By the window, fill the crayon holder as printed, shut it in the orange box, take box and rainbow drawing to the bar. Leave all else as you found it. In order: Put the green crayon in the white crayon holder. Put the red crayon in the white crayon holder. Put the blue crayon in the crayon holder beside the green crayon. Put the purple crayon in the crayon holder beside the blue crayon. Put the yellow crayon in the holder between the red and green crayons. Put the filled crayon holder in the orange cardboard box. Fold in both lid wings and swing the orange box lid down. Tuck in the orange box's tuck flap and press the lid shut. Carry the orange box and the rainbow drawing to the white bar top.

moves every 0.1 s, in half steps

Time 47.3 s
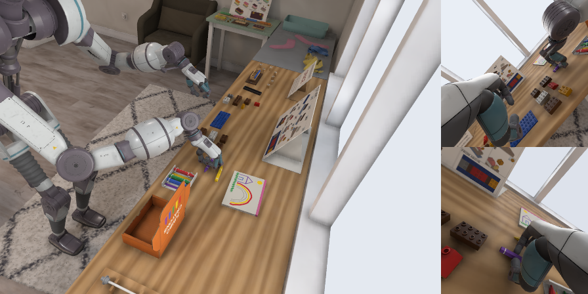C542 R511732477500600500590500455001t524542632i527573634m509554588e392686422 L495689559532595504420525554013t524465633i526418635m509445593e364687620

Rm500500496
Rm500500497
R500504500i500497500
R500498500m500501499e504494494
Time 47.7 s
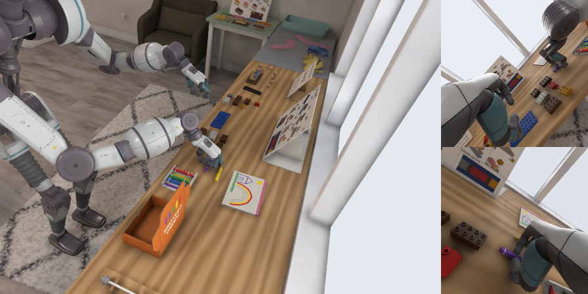C542 R511732477500600500590500455001t524542633i527572634m509554585e392686422 L495689559532595504420525554013t524465633i526418635m509445593e364687620

R500490500
R500478500t500503499
R498466500500498500500t500503499i500498499
R492448494498490496500t500504499i500497499m500500499
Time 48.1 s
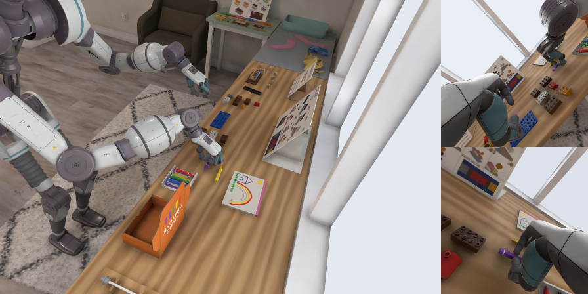C542 R511726477500600500590500457000t524543632i527571635m509555584e393684420 L495689559532595504420525554013t524465633i526418635m509445593e364687620

R485436485497480492500i501496498m500500498
R472444468495462486500t501505499m500500497e470498408
R459460455493444482500i501495497m500500497e448498374
R449474449491436477500i501494497m500501497e431494359
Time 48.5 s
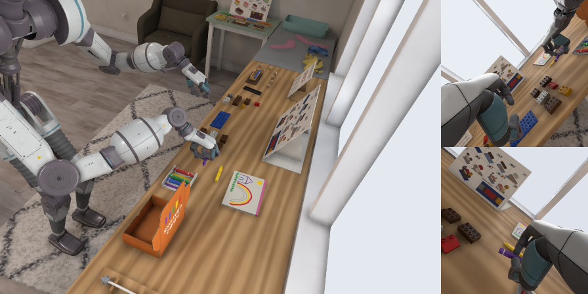C542 R506716471511599497597489480000t524544633i527571635m509555582e387684403 L495689559532595504420525555013t524465633i526418635m509445593e364687620

R447476449493432478500e429482359
R449482449493432482500t500505498m500501498e433466362
R451490447493430484500e440446364
R451500447491428489500
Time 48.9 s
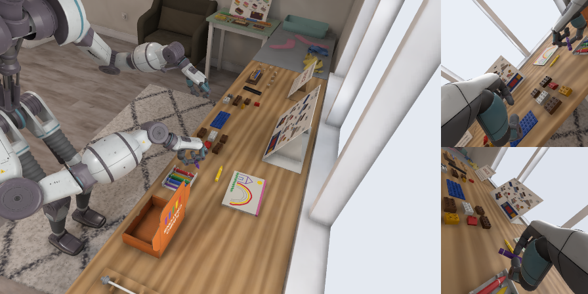C542 R495712459528596499590474535000t524544633i527571635m509556579e373677375 L495689559532595504420525554013t524465633i526418635m509445593e364687620

R451508445490430493500
R455514447490434499500
R459520449490438503500
R463522454490442505500
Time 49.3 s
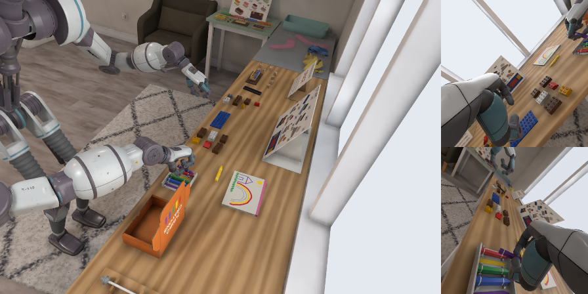C542 R486714449529596503564478574000t524544633i527571635m509556579e369658354 L495689559532594504420525554013t524465633i526418635m509445593e364687620

R467524456490446505500
R469522456490448505500
R472518462492456505500
R478516471492464505500
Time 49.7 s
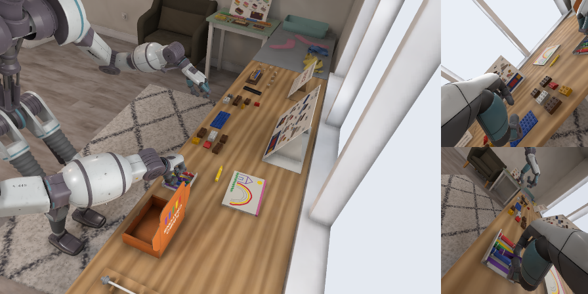C542 R480718441526596505536485592000t524544633i527571635m509556579e371644347 L495689559532595504420525555013t524465633i526418635m509445593e364687620

R487510485496478506500
hold
hold
hold
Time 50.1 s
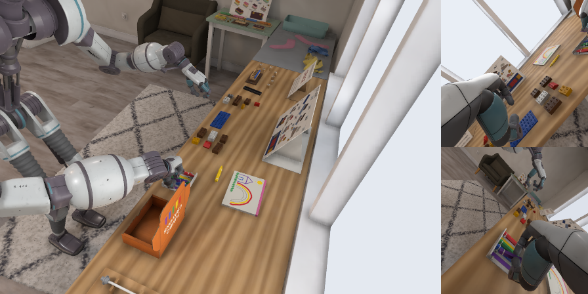C542 R479719440524597505530487594000t524544633i527571635m509556579e371644347 L495689559532595504420525554013t524465633i526418635m509445593e364687620

R496510500511500491500
R490516499521498483500
R486524497521498487500
R492520498514500495500
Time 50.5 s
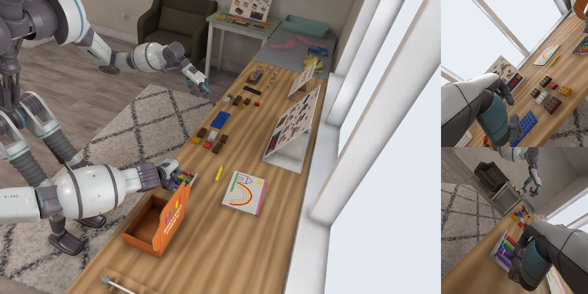C542 R477722440531594517528474592000t524544633i527571635m509556579e364650347 L495689558532595504420525555013t524465633i526418635m509445593e364687620

R496522500
R498522502504500504500e502508506
R500522502502500506500
R500520500t500503499i501495498
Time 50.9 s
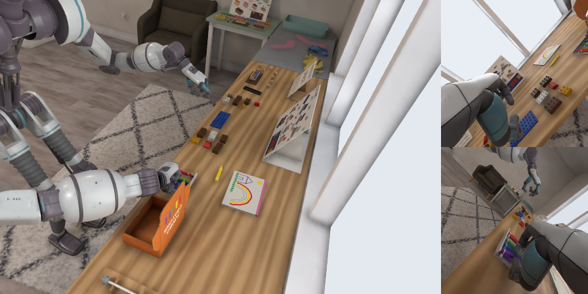C542 R477726440529594519529473592000t524544633i527571635m509556579e364653348 L495689559532595504420525554013t524465633i526418635m509445593e364687620

R498514498500500502500t500501499i500498499
Rt500499500i500501500
hold
Rt500499500i500501500
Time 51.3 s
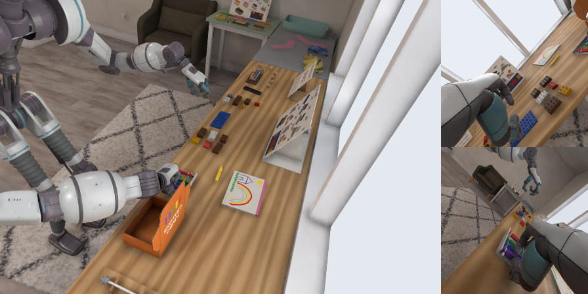C542 R476728440528594519529473592001t524543633i527572635m509556579e364654349 L495689559532595504420525554013t524465633i526418635m509445593e364687620

Rt500499500i500501500
R502500500500500500500t500497500i499504500
Rt500497500i499505500
R500500500t500498500
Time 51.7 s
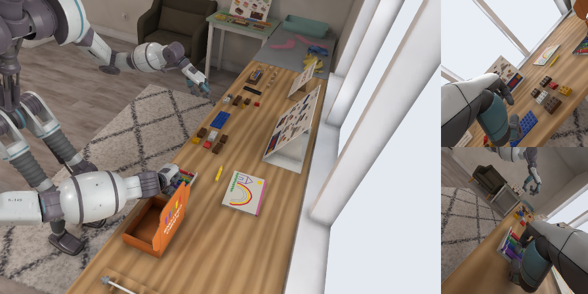C542 R477728440528594519529472592005t524540633i527575635m509556579e364654349 L495689559532595504420525554013t524465633i526418635m509445593e364687620

Ri500501500
hold
hold
R500482500m500499505 L508506474498498500500
R498462498500502500500t500499500i499502500m500498509 L515512447496496502500
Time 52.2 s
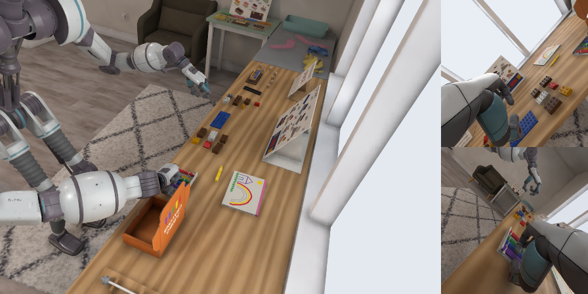C542 R476727440528594519529473592006t524540633i527576635m509556580e364654348 L496689557532595504420525554013t524465633i526418635m509445593e365687619

R491446489502510500500t500495500i499506500m500498509 L523518417492492503500e544542439
R475442478502520502500m500500507 L528522400492490503500e549552419
R462436464502530502500m500500505 L529522392490490501500
R451432457504538502500m500500504e427448445 L529518396490490499500
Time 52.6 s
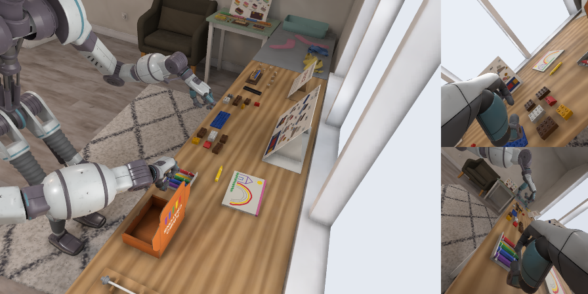C542 R473716437529594517538472588012t524536633i526581635m509554589e358644340 L501693540530595501416526548013t524465633i526418635m509445593e375697604

R445438456508542502500e404490458 L526520403492490501500
R447446457508546501500e391528475 L524518407492490501500
R451458455506548502500e393538485 L526518409492490501500
R449460451506552502500 L528520404492490501500
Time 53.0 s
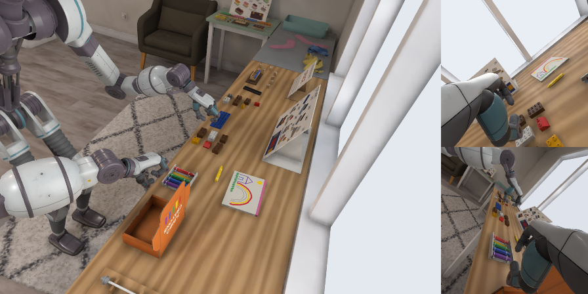C542 R461703426532594510567469568013t524535633i526582635m509554592e337646334 L507698518529596496412528539013t524465633i526418635m509445593e382704585

R445464446506558502500 L531524392490490501500
R439470444506564500500 L531530384490488501500
R438468442506566500500 L533530382490488501500
R438468440506568500500 L531536386492490501500
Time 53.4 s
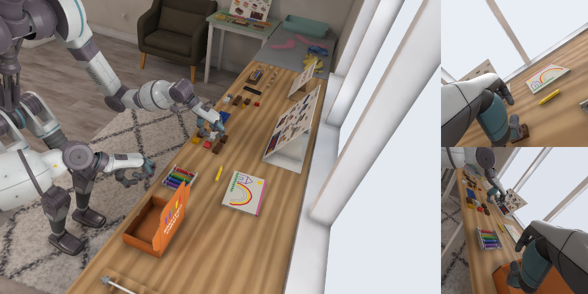C542 R449696414533594501589468532013t524535633i526582635m509554592e316653334 L514704494527596491409528530013t524465633i526418635m509445593e388709562

R440468442506568502500 L529544394492492501500e514508411
R447474451506560502500 L526552405494494500500e523498453
R460480461504546502500 L523554417e526494476
R475490476502528502500 L520554435498498500500e528490494
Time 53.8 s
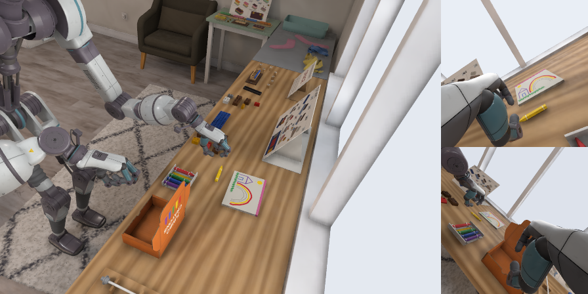C542 R437690403531595493594468492013t524535633i526582635m509554592e306656336 L519713473527596489407529525013t524465633i526418635m509445593e393710550

R489498489500514502500 L513544453e522490499
R496502498498504502500 L510530473e512494501
hold
hold
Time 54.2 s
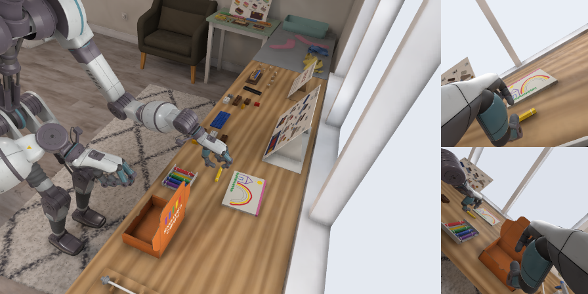C542 R436689402530595491594469486013t524535633i526582635m509554592e306656336 L522720466526596489407528524013t524465633i526418635m509445593e397708549

hold
hold
hold
L504512498505500510500
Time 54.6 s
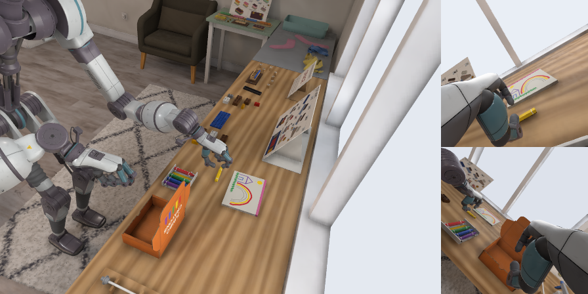C542 R436689402530595490594469486013t524535633i526582635m509554592e306656336 L522720466527596488407529524013t524465633i526418635m509445593e396708549

L508522499511500523500
L512528497514500531500
R502502498 L514530497514500531500
L510530497510500525500
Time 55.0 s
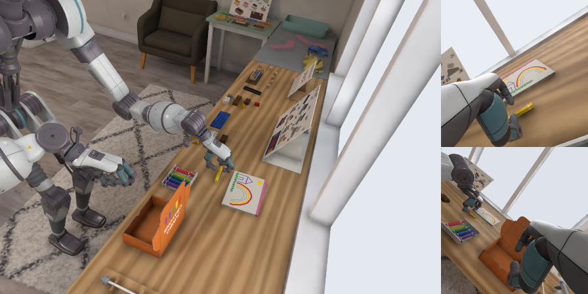C542 R436689402530595490594469486013t524535633i526582635m509554592e306656336 L523725466508600497404509526013t524465633i526418635m509445593e406704544

R500500500 L506528498507500518500
L502524500
L502518500502500502500
hold
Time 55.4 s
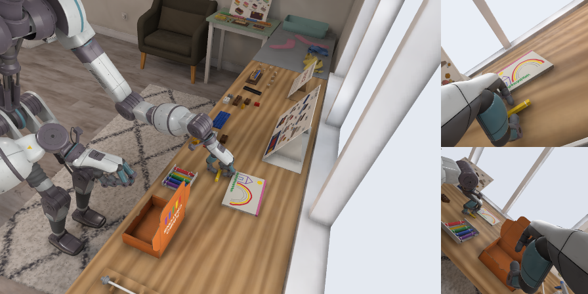C542 R436690402530595490594469486013t524535633i526582635m509554592e306656336 L523731466500600500403500526013t524465633i526418635m509445593e409703541

L500504500
Lt500498500i500501501
Lt500495500i500504501
hold
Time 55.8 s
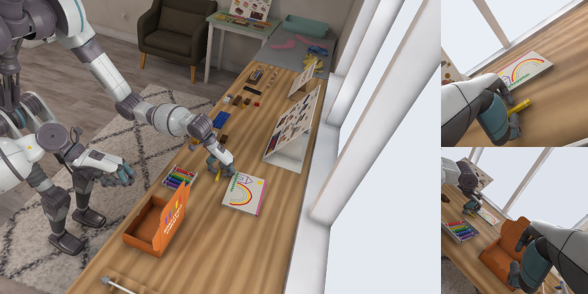C542 R436689402530595490594469486013t524535633i526582635m509554592e306656336 L524731466500600500403500526009t524462633i526421635m509445593e409703541

Li500504500
L498504500i500504500
Lt500499500i500504501
Lt500498500i500504501
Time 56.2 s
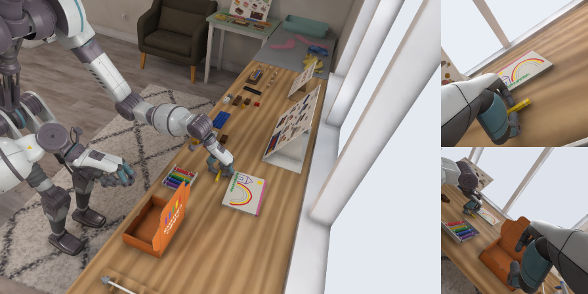C542 R436690402530595490594469486013t524535633i526582635m509554592e306656336 L523731466500600500403500526004t524460633i527426635m509445593e409703541

Lt500497500i500504501
Lt500496500i500504500
Lt500501500i500500501
Lt500499499i500501499m500500499
Lt500498498i500502499m500501496
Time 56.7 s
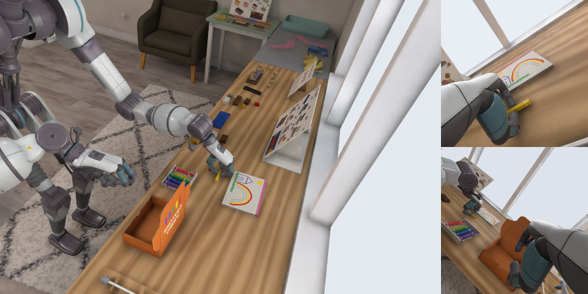C542 R436690402530595490594469486013t524535633i526582635m509554592e306656336 L523731466500600500403500526002t524459633i527428635m509445593e409703541

Lt501496499i501503499
Lm500500496
Lm500500496
Lt500497499
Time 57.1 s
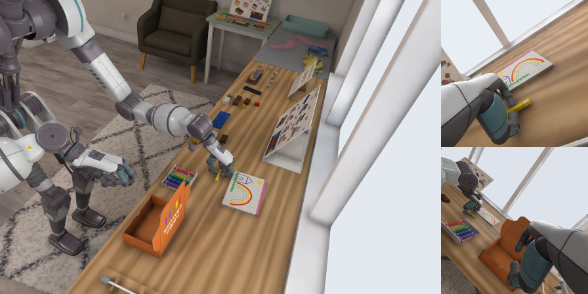C542 R436689402530595490594469486013t524535633i526582635m509554592e306656336 L523731466500600500403500526001t524458633i527428635m509446587e409703541

Li500503499m500500497
L500502500
L500496500
L500488500
L500476500
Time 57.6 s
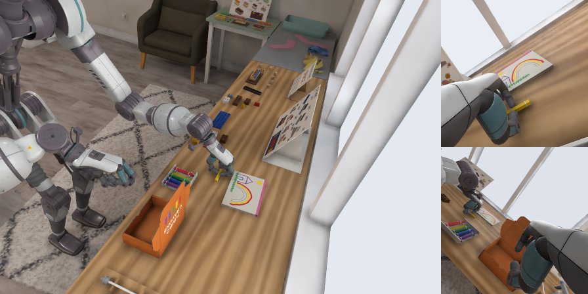C542 R436690402530595490594469486013t524535633i526582635m509554592e306656336 L523730466500600500403500526000t524457633i527429635m509446585e409703541

L500466500t501497499i501503499m500500499
L492450498500508498500t501496499i501504499m500499498
L482436495501520492500t501496498m500499497
L466442492499538486500t500495498i500505498m500499497
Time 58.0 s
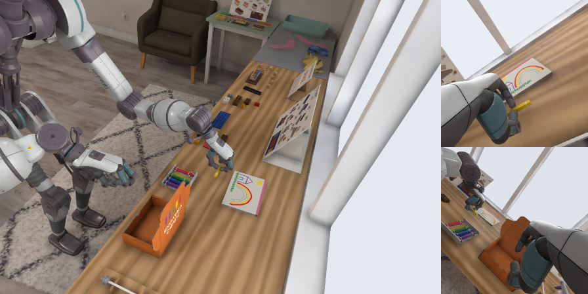C542 R436689402530595490594469486013t524535633i526582635m509554592e306656336 L522722466502600500405502530000t524457633i528429635m509445583e410702543

L451460489499556480500m500500497
L443472488498564476500i501506497m500500497
L443476488498566476500t501495498
L443484488499568480500
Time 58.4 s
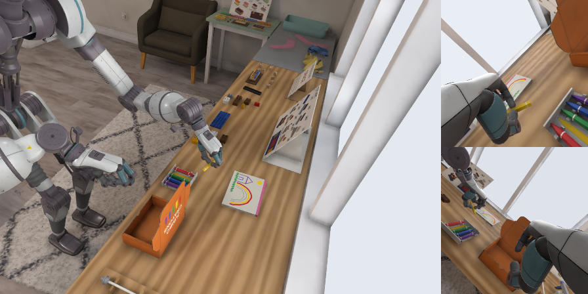C542 R436689402530595490594469486013t524535633i526582635m509554592e306656336 L512712463519598496429517568000t524456633i527429635m509445579e408701560

L443490488501570484500
L443500488505570490500
L445508487508570493500
L447518487512570497500
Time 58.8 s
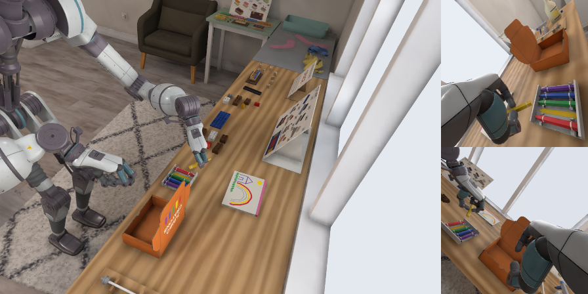C542 R436689402530595490594469486013t524535633i526582635m509554592e306656336 L500711460526596489472518594000t524456633i527429635m509445579e413694575

L445526485516570499500
L447530483518568501500e546468495
L449532485520564503500e543474479
L459526487518552503500
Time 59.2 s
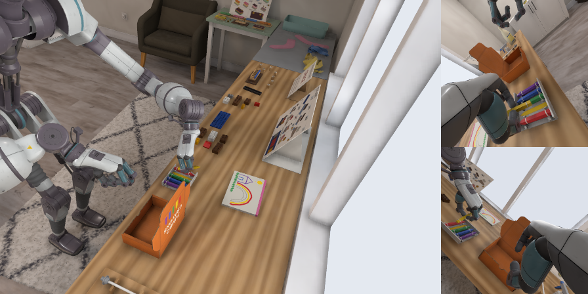C542 R436690402530595490594469486013t524535633i526582635m509554592e306656336 L489717457522597491519505598000t524456633i527429635m509445579e422687576

L471518490512538503500
L484512495506522504500
hold
hold
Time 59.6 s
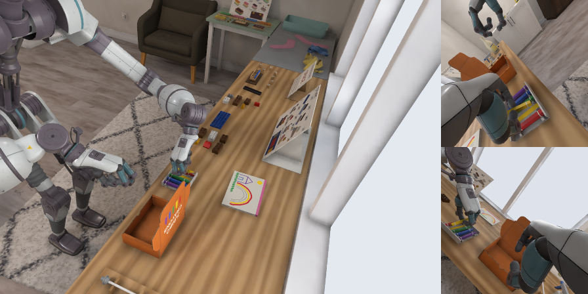C542 R436690402530595490594469486013t524535633i526582635m509554592e306656336 L485719455519598492537500593000t524456633i527429635m509445579e426685573

hold
L496512504503496508500
L494524508505494514500
L492526507505496514500
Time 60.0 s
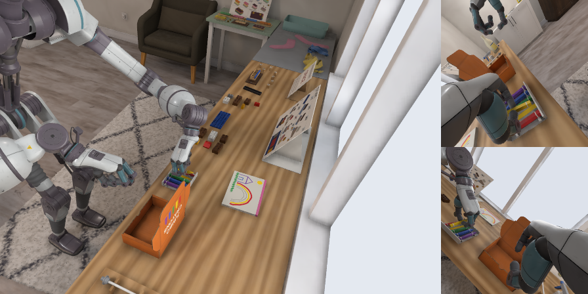C542 R436689402530595490594469486013t524535633i526582635m509554592e306656336 L484722456514599495535500594000t524456633i527429635m509445579e426685573

L494520506503498510500
L496518504503498508500
L498518502503500508500t501496499i501504498
L500512500502500506500t500499499i500502499
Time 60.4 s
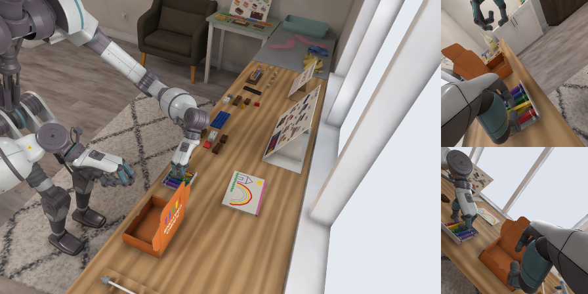C542 R436689402530595490594469486013t524535633i526582635m509554592e306656336 L482726457507600497534500594000t524456633i527429635m509445579e426685571

Lt500501500i500499500
hold
Lt500501500i500498500
Lt500501500
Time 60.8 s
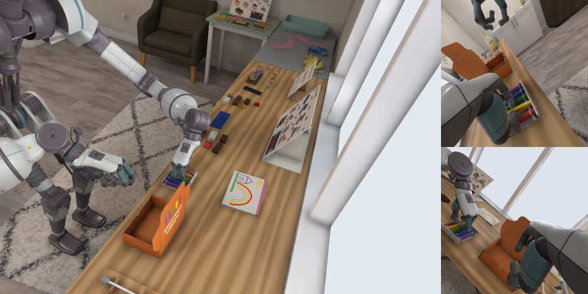C542 R436689402530595490594469486013t524535633i526582635m509554592e306656336 L482726457506600497534501594000t524458633i527429635m509445579e426685571

Lt500504500i499496500
Lt500505500i499495501
Li499495501
Lt500504500i499495501
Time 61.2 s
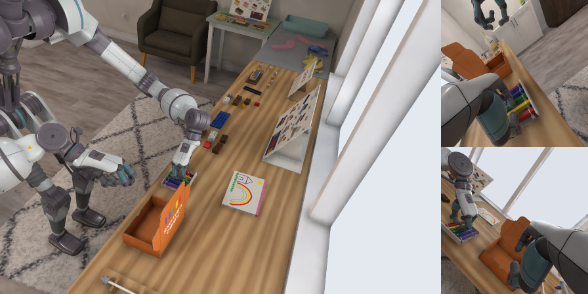C542 R436689402530595490594469486013t524535633i526582635m509554592e306656336 L482726457506600497534501594006t524461632i527426635m509445579e426685571

hold
Lt500502501i500497501
Lt500500501
hold
